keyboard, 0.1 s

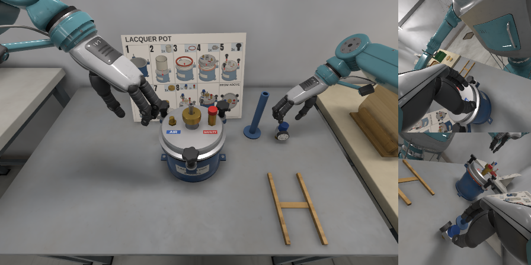R 288 413 408, 0 100 -1, -99 0 -16, 46, tips 15 16 124, 21 77 125, 4 77 125. L -127 245 250, 0 100 1, -96 0 29, 40, tips 15 -19 124, 21 -74 125, 4 -74 125. Base. Head 0 50. Camera 1278, 0 77 64, 100 0 0

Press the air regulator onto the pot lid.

L> a14 s7 q2 x1
